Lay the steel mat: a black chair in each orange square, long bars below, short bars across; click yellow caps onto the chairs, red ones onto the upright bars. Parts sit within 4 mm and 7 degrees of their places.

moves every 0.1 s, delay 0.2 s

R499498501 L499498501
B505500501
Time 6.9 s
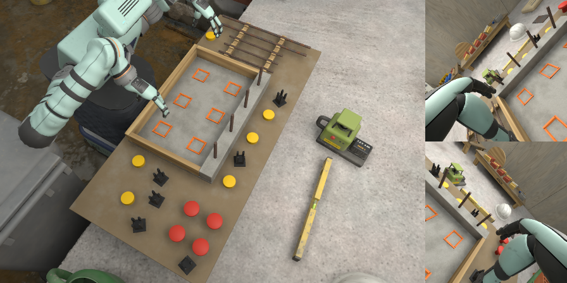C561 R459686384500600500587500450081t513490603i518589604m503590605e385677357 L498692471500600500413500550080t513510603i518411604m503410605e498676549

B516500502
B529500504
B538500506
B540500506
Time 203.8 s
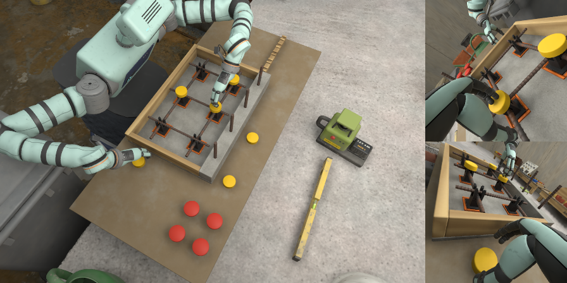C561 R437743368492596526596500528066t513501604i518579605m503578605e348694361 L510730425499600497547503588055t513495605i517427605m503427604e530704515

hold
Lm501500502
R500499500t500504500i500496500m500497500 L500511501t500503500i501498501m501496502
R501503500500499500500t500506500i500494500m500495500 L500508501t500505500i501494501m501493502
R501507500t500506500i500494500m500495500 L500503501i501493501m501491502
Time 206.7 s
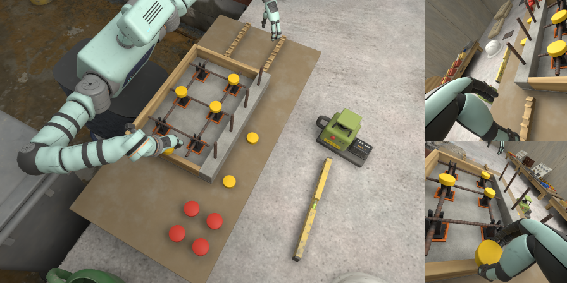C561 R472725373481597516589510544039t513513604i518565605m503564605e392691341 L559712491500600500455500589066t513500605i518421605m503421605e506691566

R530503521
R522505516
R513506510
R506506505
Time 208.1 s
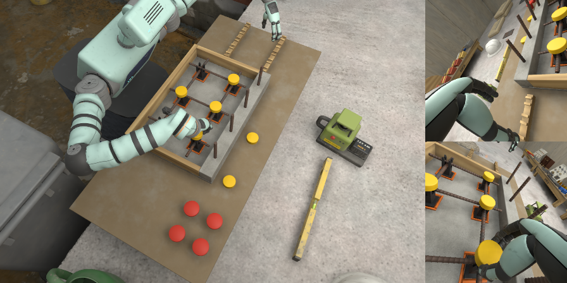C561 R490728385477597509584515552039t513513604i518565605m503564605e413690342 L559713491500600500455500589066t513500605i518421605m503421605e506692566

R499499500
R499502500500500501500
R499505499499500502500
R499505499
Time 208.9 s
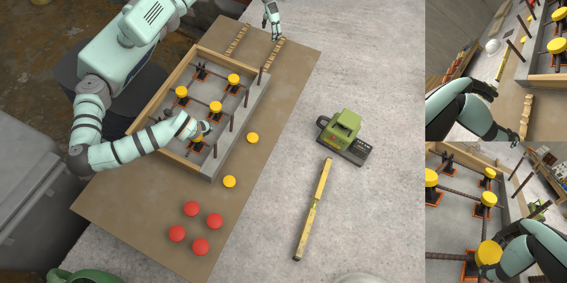C561 R490731384476597508584517551039t512513604i518565605m503565605e413691342 L560713491500600500455500589066t513500605i518421605m503421605e506692566

R497502497509500495500
R498503498510500495500
R499503499508500495500
R499501500505500497500
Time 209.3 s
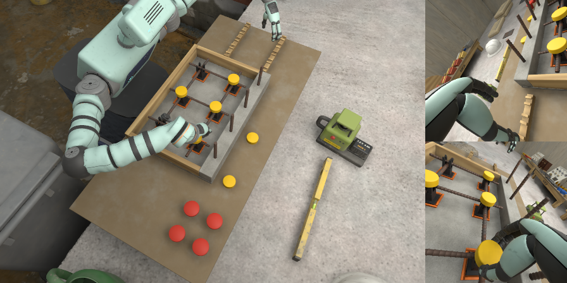C561 R490732383481597517585508553039t512513604i518565605m503565605e409694340 L559713491500600500455500589066t513500605i518421605m503421605e506692566

hold
hold
Rt501513498i500491499m501495499
R499498501t500504500i500497500m500498500
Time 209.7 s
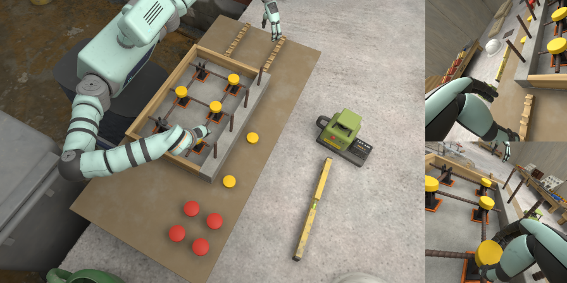C561 R490733383484596523585502553040t512513604i518565605m503564605e407695340 L559713491500600500455500589066t513500605i518421605m503421605e506692566

Rt500499500i500501500m500501500
R499497500t500499500i500501500m500501500
R499492500t500499500i500502500m500502500
R498488500499500499500t500498500i500502500m500503500
R495489499496500497500t500495500i500506500m500507500
R491491498492500495500t501494500i500506500
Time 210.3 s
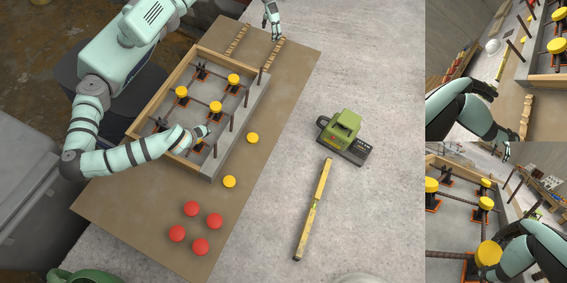C561 R490731383484596523585502553044t512511604i518567605m503566605e407694340 L559713491500600500455500589066t513500605i518421605m503421605e506692566

R487494496490499493500t501496500
R483497495489499492500
R485500495490500493500
R489503496491500494500
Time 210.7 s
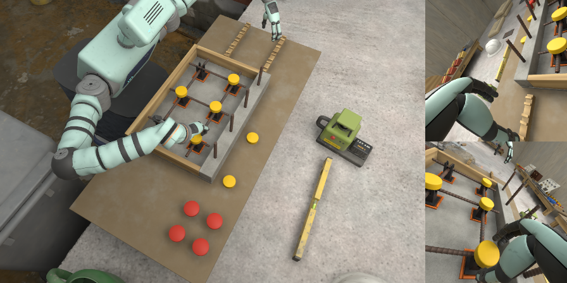C561 R486728381492599511585501553055t512506605i518573605m503573605e399692340 L559713491500600500455500589066t513500605i518421605m503421605e506692566

R493508498495500496500
R496511500498500499500
R498512500
R499513499i500499500m501499501
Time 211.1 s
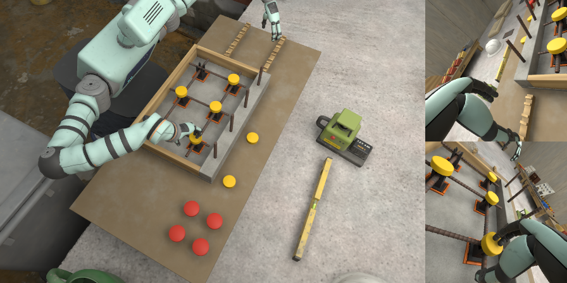C561 R482730380501600500585499553056t513506605i518574605m503574605e394692340 L559712491500600500455500589066t513500605i518421605m503421605e506692566

R499513499 L500499498
hold
hold
Ri500499501
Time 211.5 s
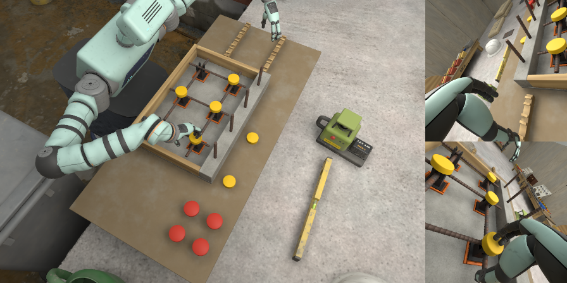C561 R482730380504600501585496553056t513505605i518574605m503573604e394692340 L559713491500600500455500589066t513500605i518421605m503421605e507692566

Rt500498500i500502501m502502502
R499508499t500495500i500505501m502506502
R499503499t500495500i500506501m502507502
R499494500i499507500m502507502
R500484501i499506500m501507502e508494501
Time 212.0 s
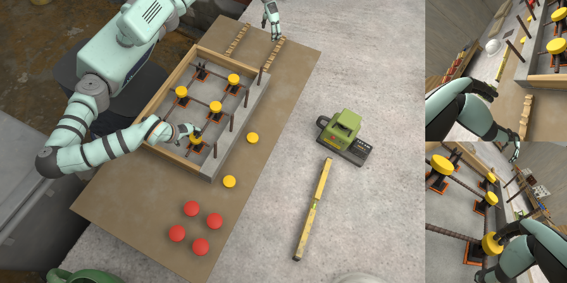C561 R482730379503600501585497553059t513503605i518575606m503575605e394692340 L559713491500600500455500589066t513500605i518421605m503421605e507692566

R504475499i500501500m500504500e512491502
R510472496i500499500m499499499
R520475489i500498500
R531481482m499498499
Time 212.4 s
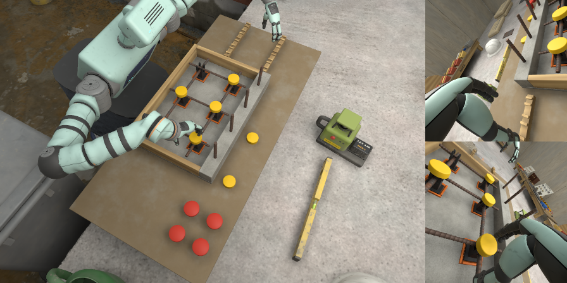C561 R484723379500600500585500553068t513500605i518581606m505581606e398690341 L559712491500600500455500589066t513500605i518421605m503421605e506692566

R538489476
R541496473
R540506470e537506505
R536515469e533510505
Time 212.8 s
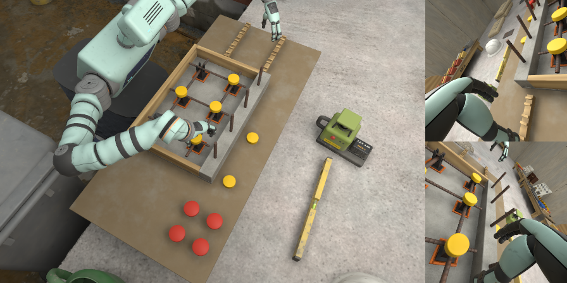C561 R498716370499600500585500553066t513500605i518579606m504579605e412690342 L559712491500600500455500589066t513500605i518421605m503421605e506692566

R531524470e530516504
R525532471e526519503 Le502499498
R518535474e519520502
R511535480e514520501
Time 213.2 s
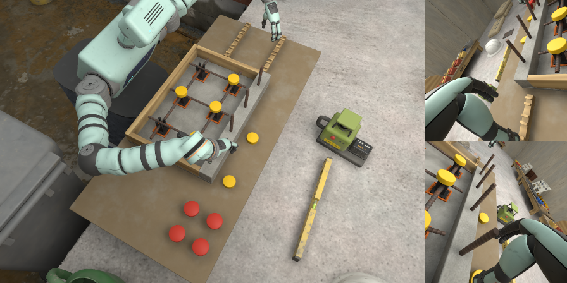C561 R514724357499600500584501554066t513500605i518579606m504579605e425695344 L559713491500600500455500589066t513500605i518421605m503421605e506692566

R506533487e510519500
R503526493e507515500
R501518496e505510501
R499510499
